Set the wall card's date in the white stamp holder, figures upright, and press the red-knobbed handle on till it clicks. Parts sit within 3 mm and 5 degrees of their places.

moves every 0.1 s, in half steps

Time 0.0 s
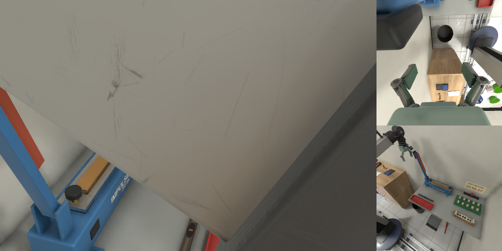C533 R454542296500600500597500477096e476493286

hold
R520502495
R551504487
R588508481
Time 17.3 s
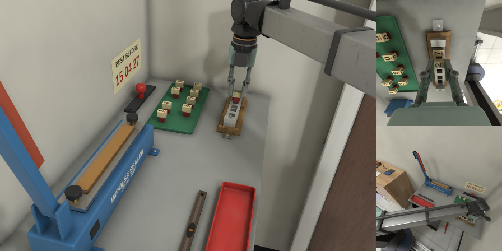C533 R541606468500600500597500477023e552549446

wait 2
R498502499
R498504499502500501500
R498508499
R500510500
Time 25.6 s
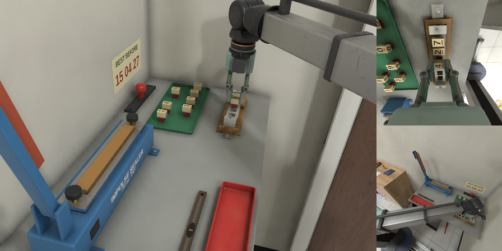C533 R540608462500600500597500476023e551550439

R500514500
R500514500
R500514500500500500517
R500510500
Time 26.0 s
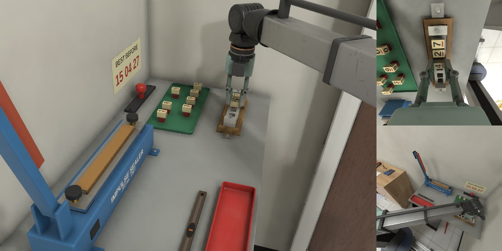C533 R540610462500600501597500476023e551553439

hold
hold
hold
hold
R499476502
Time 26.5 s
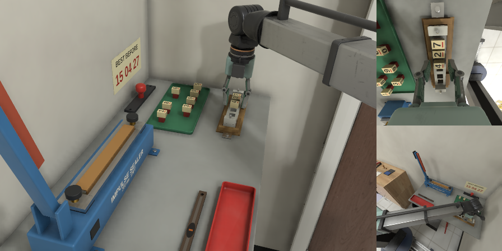C533 R540611462500600501597500476040e551553439

R495456505
R476448514
R452460525
R425478541
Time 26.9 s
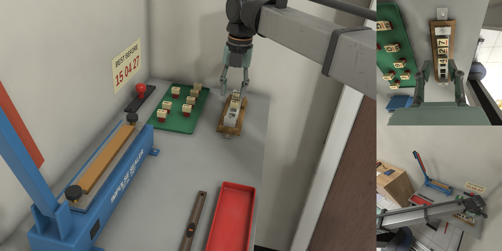C533 R536603464500600501597501476040e548547442

R408492551
R402498553500498500500
R406500550
R425504541
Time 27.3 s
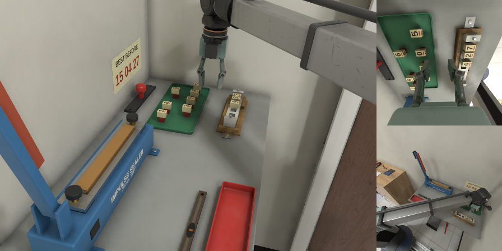C533 R520602473500600500597500477040e532546451

R442510532
R461516521
R476520514
R486520505
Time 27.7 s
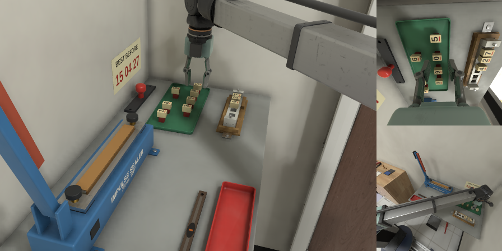C533 R512605477500600500597500477040e524548456

R495516503
R498510501
hold
hold
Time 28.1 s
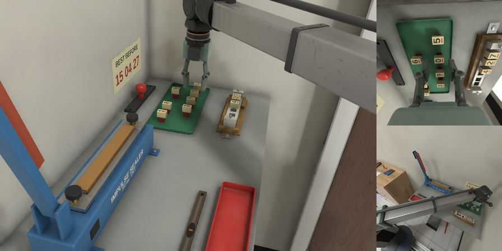C533 R511607478500600500597500477040e524550456

hold
R500508500
R500518500500498500500
R500528500
R500528500
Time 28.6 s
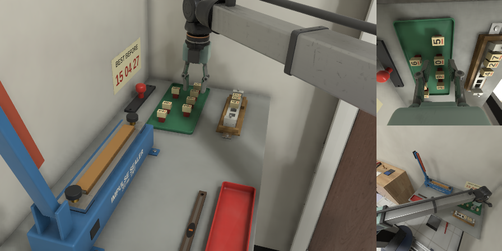C533 R511609478500600500597500478040e524552456

hold
R500510500
hold
R500502500498500499480
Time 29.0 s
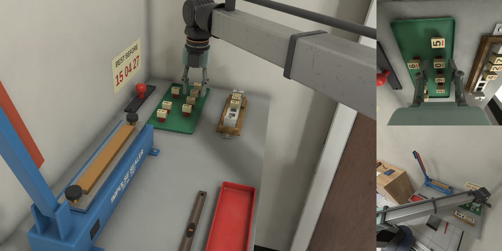C533 R511612478500600501598500478040e524554456

hold
hold
hold
hold
hold
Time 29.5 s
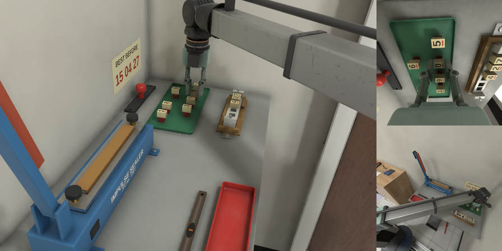C533 R511612478500600500598500478023e524554457

R500468500500500500496
R503436497
R516418486
R534428472500502500500
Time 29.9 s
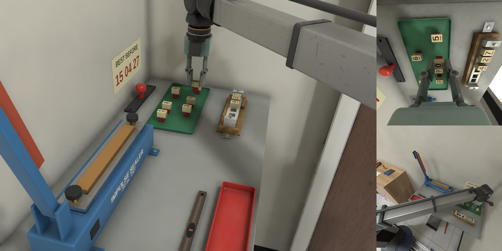C533 R512602477500600500598500478023e524547456

R563456450
R588478432500504500500
R604494419
R604502419
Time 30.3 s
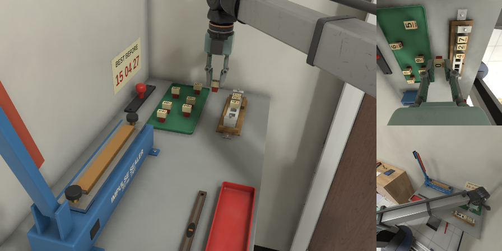C533 R527598465500600500597500476023e537541445

R585512433
R564522451
R539532471
R518534486
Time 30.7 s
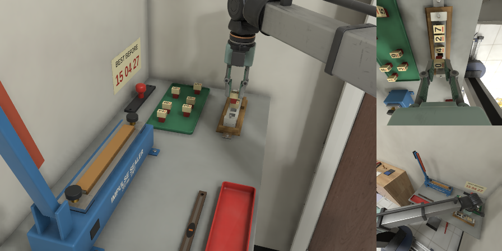C533 R538602457500600500597500476023e549544435

R505530495
R500524500
R500514500
hold
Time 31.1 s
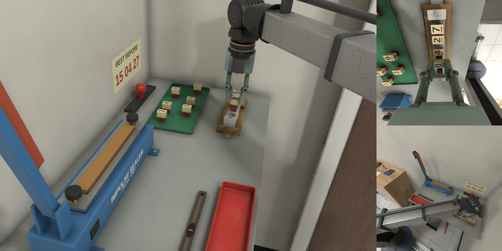C533 R538606457500600500597500476023e550548434

hold
R500500500
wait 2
R500502500
R499504502
R499508502
R499512502
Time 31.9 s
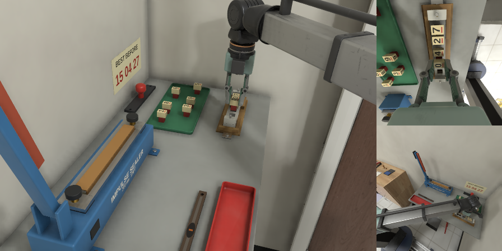C533 R538607457500600500597500476023e550549435

R500514500
R500514500
R500514500
R500514500
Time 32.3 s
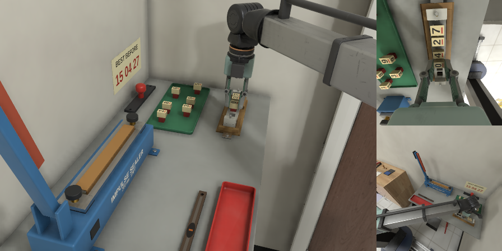C533 R538609457500600500597500476023e550551435

R500514500
R500512500502500501517
R500508500
hold
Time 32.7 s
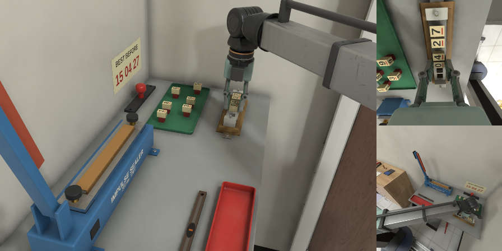C533 R538611457500600501597500476037e550553434

hold
hold
hold
R498474499
R488452497
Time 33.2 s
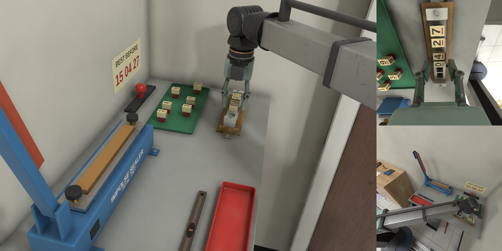C533 R538609457500600501597500476040e550552434

R461446492
R427462485
R397482482498498499500
R382494478
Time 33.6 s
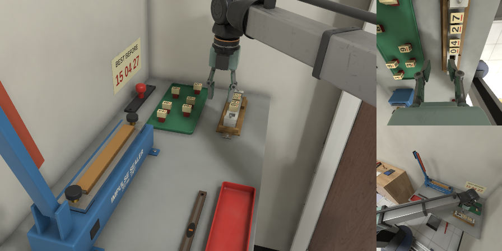C533 R528603455500600500597500476040e541546433

R374498476500498500500
R372500475
R377500474
R386502477
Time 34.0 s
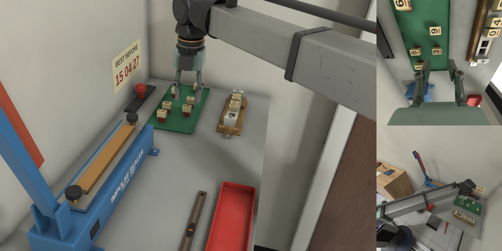C533 R503602450500600500597500477040e520546430

R404504481
R425508485
R449514491
R469520494
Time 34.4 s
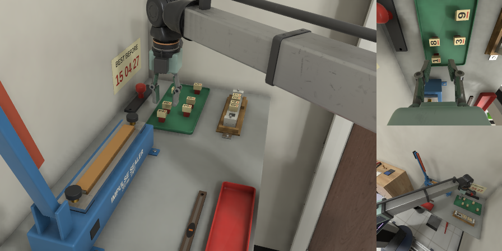C533 R491604447500600501597500477040e507547427

R484520498
R492518498
hold
R498506499
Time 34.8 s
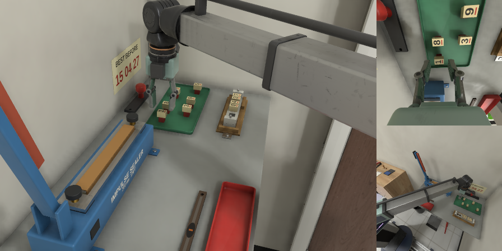C533 R489607447500600500597500477040e505550427

hold
R500500500
hold
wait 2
R500510500500498500500
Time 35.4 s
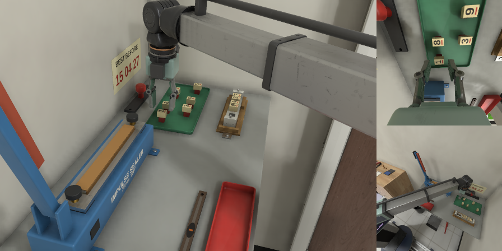C533 R489607447500600500597500477040e505550427

R500520500
R500528500498498499500
R500526500
R500518500
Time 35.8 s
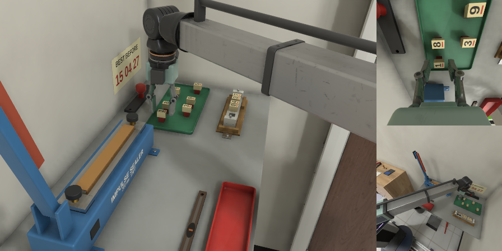C533 R489611447500600500598500478040e505553428

hold
hold
R500500500500500500480
hold
hold
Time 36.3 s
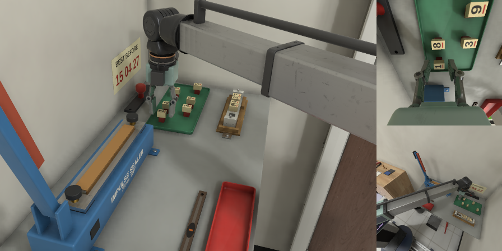C533 R489612447500600500598500478038e505554428

hold
hold
hold
R500500500500500500496
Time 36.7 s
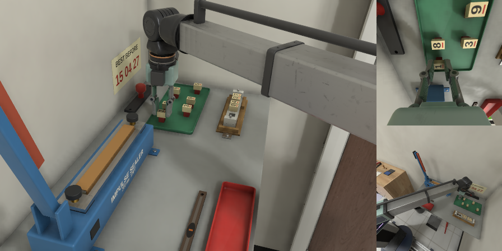C533 R489612447500600500598500478023e505554428

hold
hold
R500468500
R504438499
R523420500
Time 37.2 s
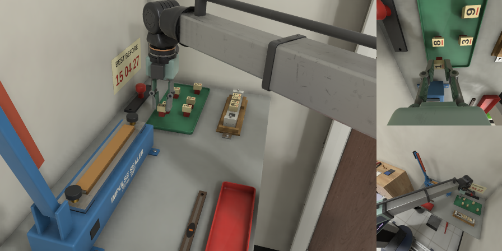C533 R489606447500600500598500478023e505550428

R550428499
R585454499500502500500
R614478499
R633494497
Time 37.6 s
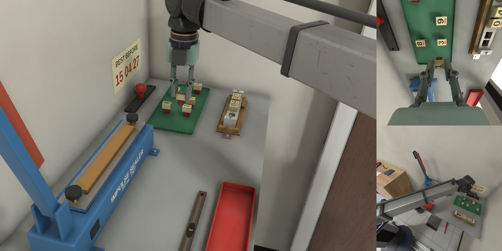C533 R505598447500600500597500478023e517542427

R637500496501502498500
R635500498
R627502498
R604512498
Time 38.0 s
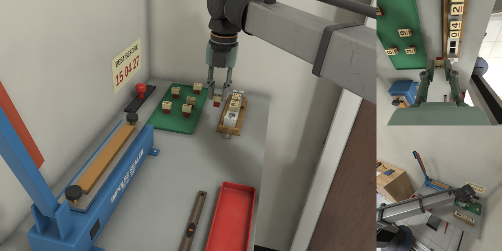C533 R525598446500600500597500477023e538542425

R577524497500500500500
R544534499
R522534502
R506528502
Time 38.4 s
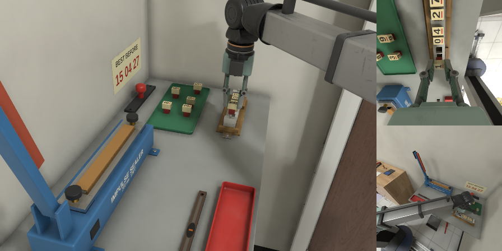C533 R536603446500600500597500477023e548546424

R500522500
R500514500
hold
hold
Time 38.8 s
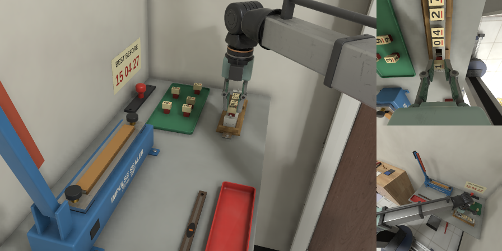C533 R536606446500600500597500477023e548548424

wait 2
R498502499
R498504499
R500508500
R500510500
R500514500
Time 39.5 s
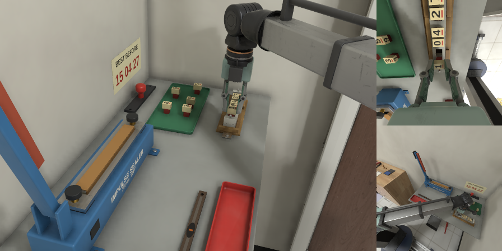C533 R536607446500600500597500477023e548549424

R500514500
R500516500
R500514500
R500514500
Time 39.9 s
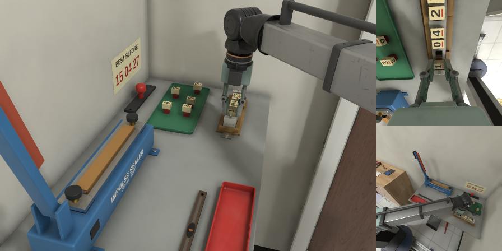C533 R536609446500600500597500477023e548552424

R500512500500500500517
hold
hold
hold
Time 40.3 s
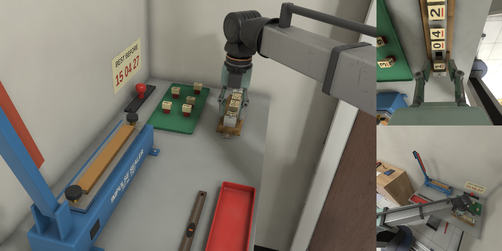C533 R536611446500600500597500477040e548553424

hold
hold
R499474502
R496452509
R482446537
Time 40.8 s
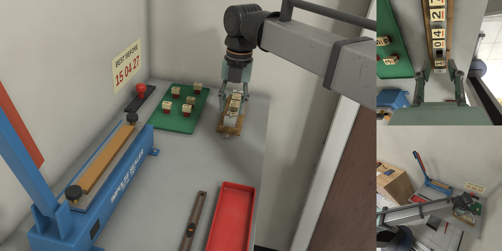C533 R535606447500600500597500477040e548550425

R466462566
R453482593
R447494608
R445498616
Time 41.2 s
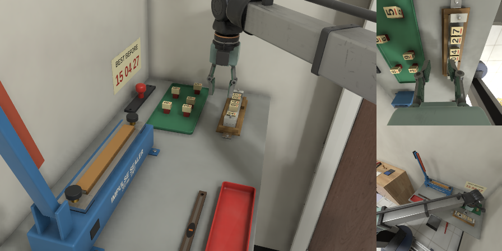C533 R528602463500600500597500477040e541546439

R443500617
R444502612
R448502604
R459504586
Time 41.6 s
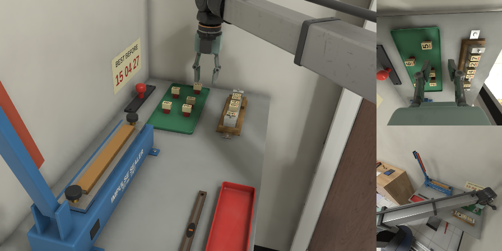C533 R519602480500600500597500477040e531546459

R468508568
R478514544
R486520529
R492520514
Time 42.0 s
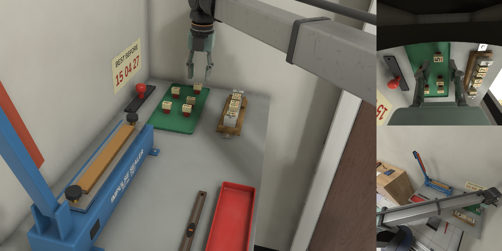C533 R514605490500600500597500477040e526547468

R496518507
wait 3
R500500500
hold
R500502500
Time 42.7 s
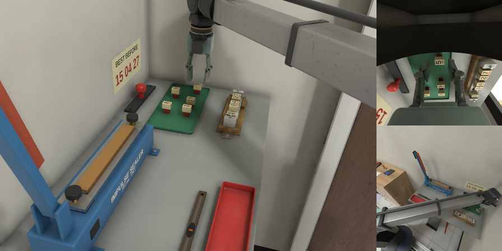C533 R514607491500600500597500477040e525550469

R500510500500498500500
R502520501500496500500
R502526501
R502526501
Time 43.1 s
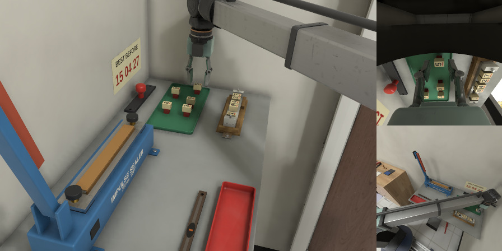C533 R514610491500600500598500478040e526552469

R500518500
hold
hold
R500502500500500500480
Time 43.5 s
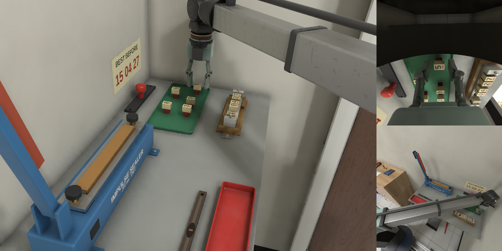C533 R514612491500600500598500479040e526554469

hold
hold
hold
hold
